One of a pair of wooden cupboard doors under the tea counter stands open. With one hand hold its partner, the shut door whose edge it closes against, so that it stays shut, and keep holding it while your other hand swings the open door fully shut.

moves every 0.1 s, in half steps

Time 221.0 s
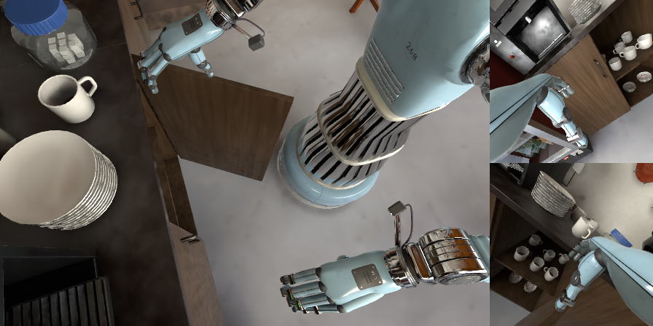C570 R470626347500600500405500469108t516523626i525655627m507655627r489656622l472656603e517620422 L545647241500600500595500531108t516477626i525345627m506345627r489344622l472344603e657602252

hold
R504498507496498500500 L494502501499500503500
R506494517491492500500 L484504499497502508500
R510490529484488499500 L472506498497502515500
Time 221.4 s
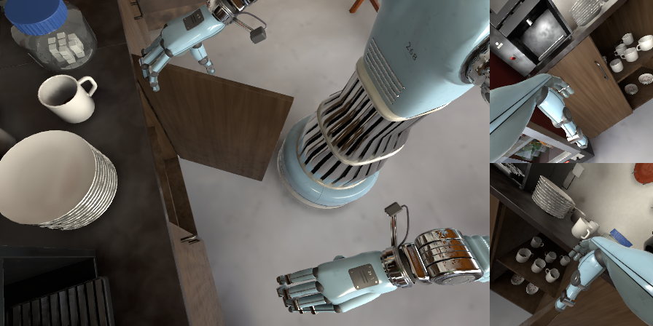C570 R471625349500600495406499465108t516523626i525655627m507655627r489656622l472656603e519621426 L542648241496600499595504530108t516477626i525345627m506345627r489344622l472344603e656604252

R515488537477484498500 L462510497495502521500
R519490542475482499500 L456512498494502523500
R521494545473482500500 L454512499494502523500
R523502545473482500500 L453514497494502523500
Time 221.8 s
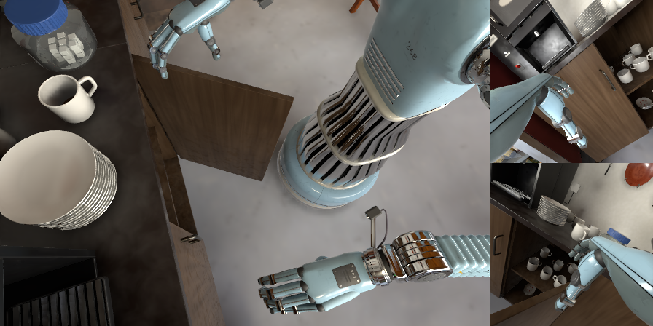C570 R475623357502597476412491454108t516523626i525655627m506655627r489656622l472656603e531624442 L532650240479598495594522528108t516477626i525345627m506345627r489344622l472344603e653615256

R525508544472482503500 L454514499494502523500
R527514544472484503500 L454514499492502524500
R533518548471486504500 L453514500492500524500
R542524548471486506500 L450514499494500523500
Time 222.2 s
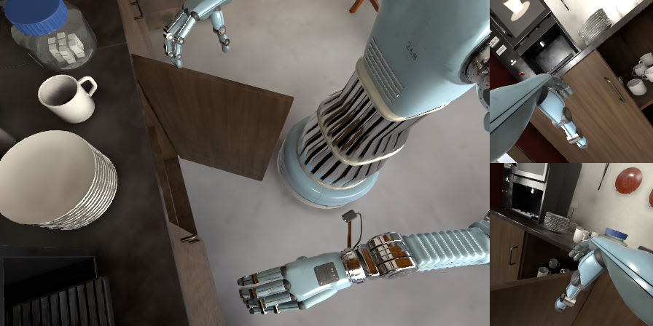C570 R482626366503590457419477446108t516523626i525655627m506655627r489656622l472656603e553629455 L520653239462592491588539525108t516477626i525345627m506345627r489344622l472344603e647627262

R552528550471488508500 L450514499492500524500
R559536546470488507500 L452516498492500524500
R563546540471488506500e623510507 L453516500491498522500
R561558527474488502500e605524482 L450516499491498522500
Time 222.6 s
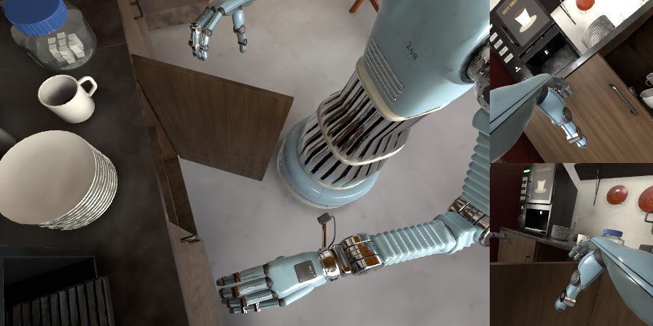C570 R495634375503579439426461446108t516523626i525655627m506655627r489656622l472656603e581631460 L508656239446583485580556522108t516477626i525345627m506345627r489344622l472344603e637638269

R559570510477486498500e584534462 L450516499491498522500
R550572492482484496500e559538452 L453514500493496522500
R541568479487484496500e533534454 L456512502494496519500
R531558477491486496500 L462512501494498514500
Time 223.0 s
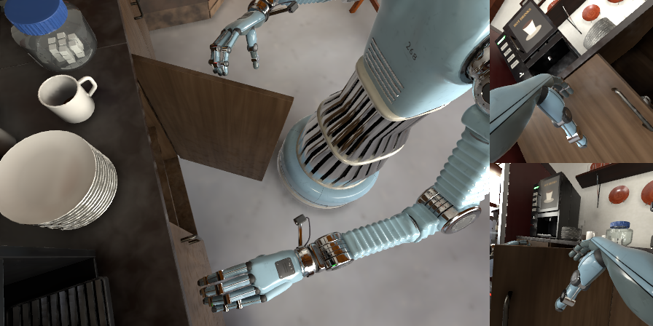C570 R506648373511570430431455444108t516523626i525655627m506655627r489656622l472656603e595638451 L498659238435573480570569520108t516477626i525345627m506345627r489344622l472344603e626646276

R523544479493490495500 L473510500495498512500
R513526486496494497500 L485504501497498508500
R506510495499496498500
hold
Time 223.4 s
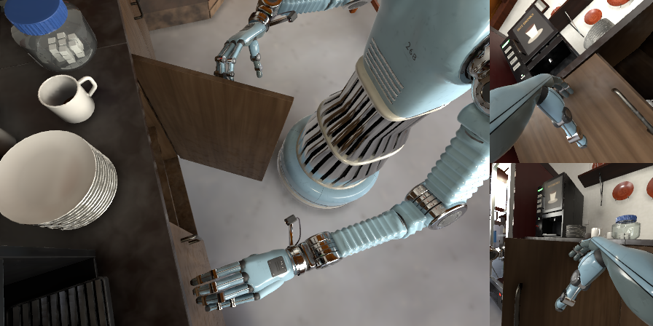C570 R508653371515568428432454443108t516523626i525655627m506655627r489656622l472656603e596641447 L494660239431569478566572520108t516477626i525345627m506345627r489344622l472344603e621648278

L502500499
hold
L496500497
L489500497
L484498495
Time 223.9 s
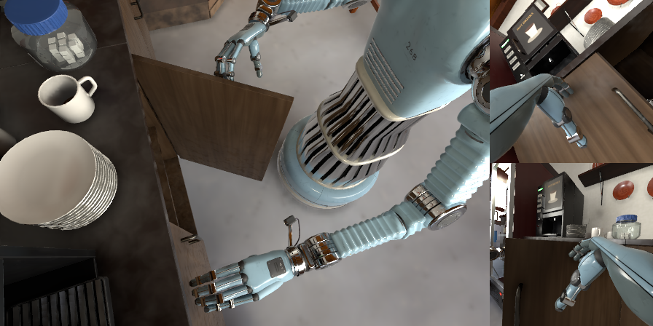C570 R508653371515568428432455442108t516523626i525655627m506655627r489656622l472656603e596641447 L493660238431569478566572520108t516477626i525345627m506345627r489344622l472344603e620648278

L484498495
L484500495
L500500500
hold
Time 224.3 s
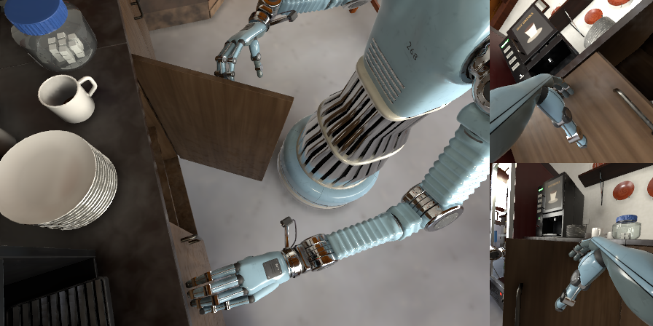C570 R508653371515568429432455442108t516523626i525655627m506655627r489656622l472656603e596641447 L492659237431569478566573519108t516477626i525346628m506345627r489344622l472344603e618648277

L502500499
hold
L500500500
R501500497 Li500498500
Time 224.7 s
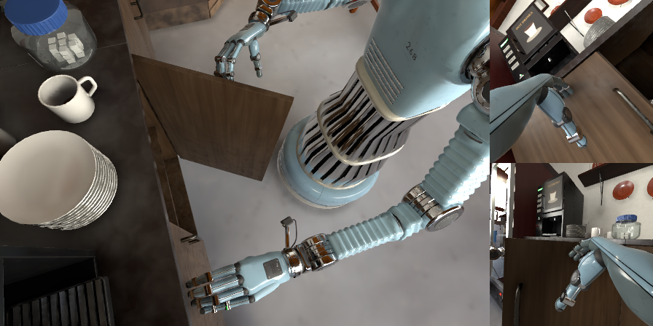C570 R508653371515568428432455442108t516523626i525655627m506655627r489656622l472656603e596641447 L492659237431569478566572520108t516477626i525346628m506345627r489344622l472344603e618648277

R500500487499504503500 L497500499
R499502476501506506500 L496500500i500498499
R498502470501508506500 L495500498
R493502465499510507500 L495500498
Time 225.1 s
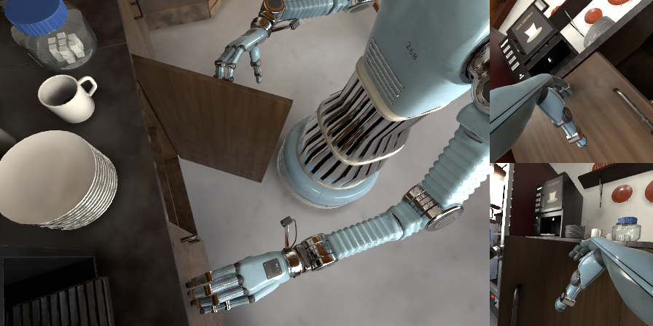C570 R508653365509569428431452446108t516523626i525655627m506655627r489656622l472656603e597643444 L492659237431569478566573520108t516477626i525346628m506345627r489344622l472344603e618648277

R492504453501512511500 L495500498
R488506441502514513500 Li500496499
R480506430501518515500 L493500499
R472508420501524520500 Lm500499500
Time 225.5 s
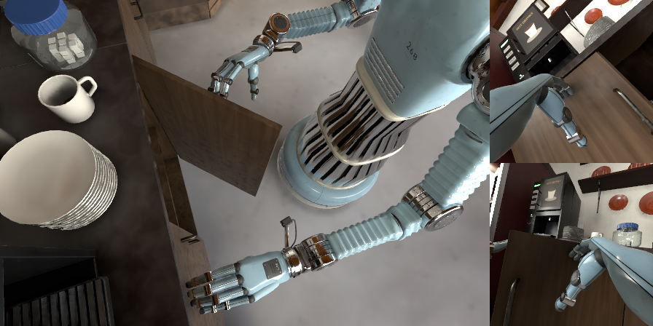C570 R503655352493569428430445454108t516523626i525655628m506655627r489656622l472656603e598647435 L492659237431569478566573519108t516477626i524347628m506345627r489344622l472344603e618648277

R466508416503526519500e498528425 Li501495498
R461508419503524519500 L494502496
R455508424503524519500 Li501494498
R451510426505526518500 Lm500498500
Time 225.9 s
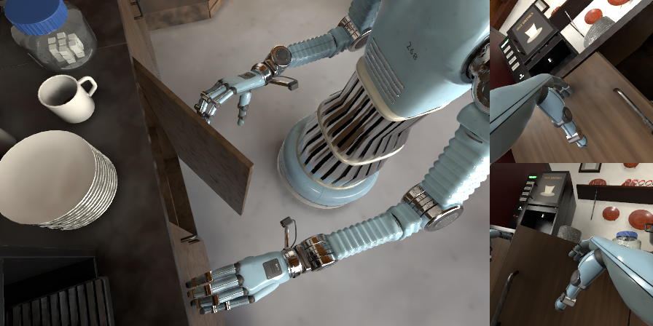C570 R493656334469568433431436466108t516523626i525655627m506655627r489656622l472656603e596653417 L492659237431568478566573519108t516477626i525347628m507345627r489344622l472344603e618648277

R447510431505528518500 Li501494498
R443510437505526518500 Li500493498
R444510448505524515500
R449510457505520513500
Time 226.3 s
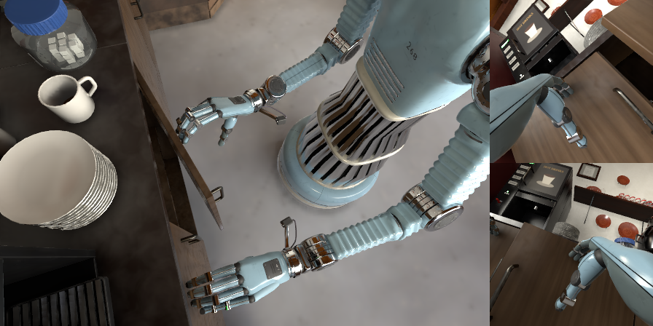C570 R480658321449564443435428477108t516523626i525655627m506655627r489656622l472656603e585656407 L492660237431568478566573519108t516477626i525346628m507345627r489344622l472344603e618648277

R458508465504516512500
R462508474505514509500 Lm499499500
R467506479504512507500 Li501493497
R471504483503512505500e469498478
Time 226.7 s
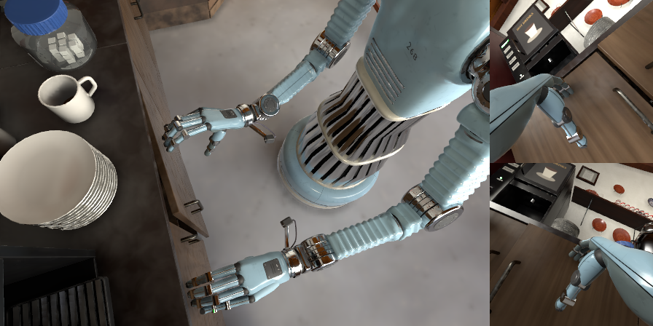C570 R473659316440562449438424481108t516523626i525655627m506655627r489656622l472656603e574656402 L492660237431568478566573519108t516477626i525346628m506345627r489344622l472344603e618648277

R476504488502510504500e475498481 Li501492497
R480504488502506504500e481496480
R483504489502506504500e485496483
R486502494502506504500 Li500492497
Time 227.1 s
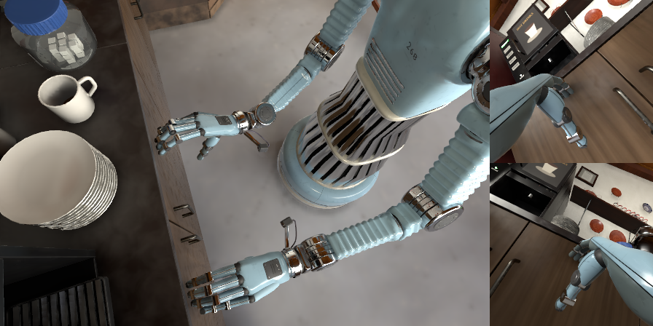C570 R468659314434560454439422485108t516523626i525655627m506655627r489656622l472656603e569655398 L492660237431568478566573519108t516477626i525345628m506345627r489344622l472344603e618648277

R492502497
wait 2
Li500492497m501499500
hold
R498502501 Li500491497
hold
R497502499 Lm500499499
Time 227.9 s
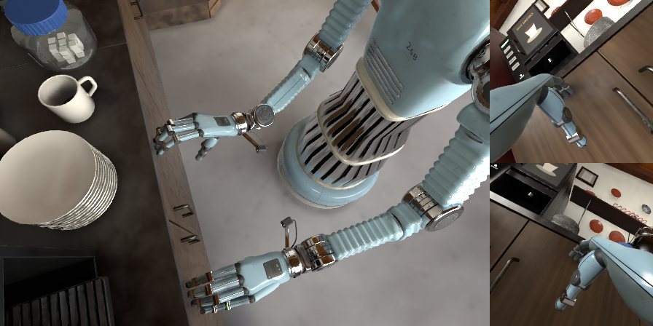C570 R467659314434560455440422485108t516523626i525655627m506655627r489656622l472656603e568655397 L492660237431568478566573519108t516477626i525345628m507344627r489344622l472344603e618648277

Li500491496
hold
Lm500501500
R513500507 L506498504m500501501
R539500516 L533498512
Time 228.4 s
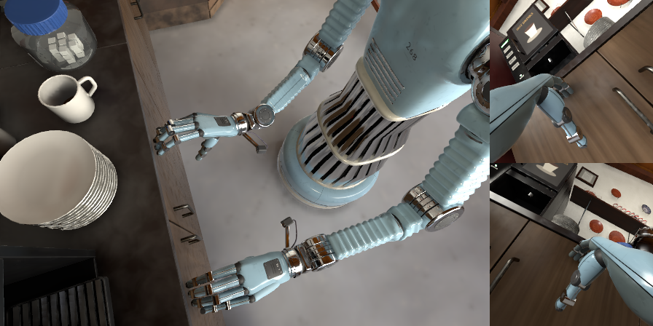C570 R467659314434560455440422485108t516523626i525655627m506655627r489656622l472656603e569655398 L492660237431569478566573519108t516477626i525344627m507344627r489344622l472344603e619648278

R567500526 L565498521i500497498
R587500534 L588498527i500506502
R585498531 L590500526i500507503
R568498524 L572500522i500506503
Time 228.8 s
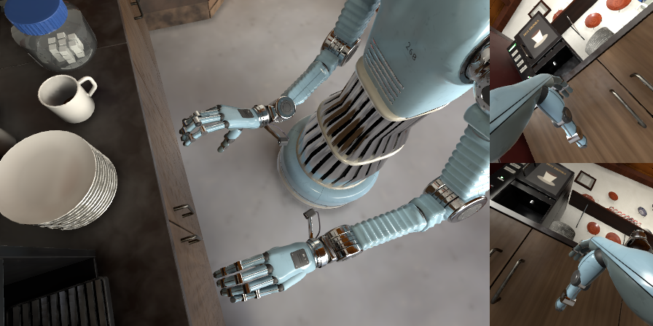C570 R484659321434560455439422485108t516523626i525655627m506655627r489656622l472656603e585656405 L509659243431569478566572520108t516477626i525342626m507345627r489344622l472344603e635647283

R541500515 L545500513
R517500507
L501500502
R498500501
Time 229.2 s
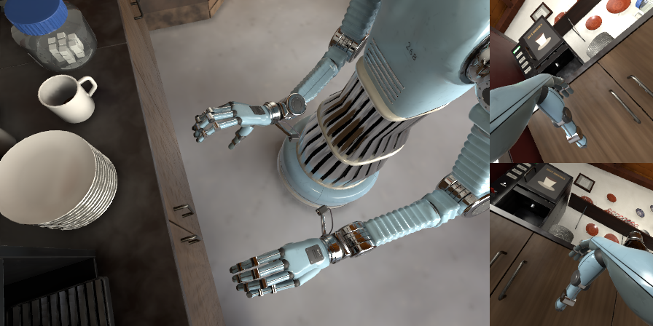C570 R490659323434560455439422485108t516523626i525655627m506655627r489656622l472656603e590655408 L515659244431569478566572520108t516477626i525344627m507345627r489344622l472344603e641645285

hold
hold
hold
hold
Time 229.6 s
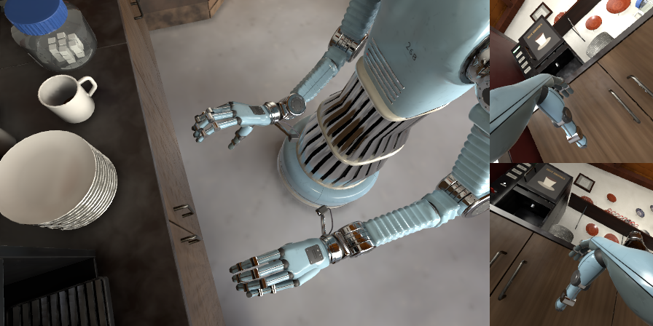C570 R490659323434560455440422485108t516523626i525655627m506655627r489656622l472656603e589655408 L515659245431569478566572520108t516477626i525344627m507345627r489344622l472344603e641645285

hold
hold
hold
hold
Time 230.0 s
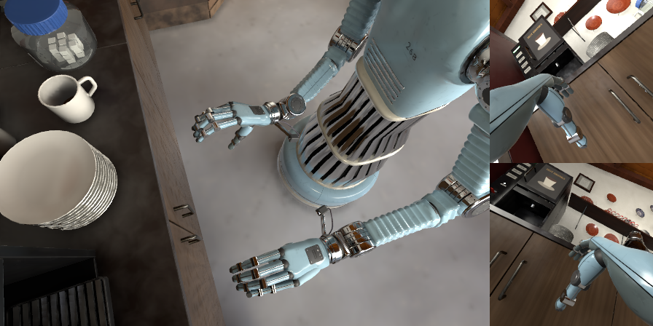C570 R490659323434560455440422485108t516523626i525655627m506655627r489656622l472656603e589655408 L515659244431569478566572520108t516477626i525344627m507345627r489344622l472344603e641645285

done
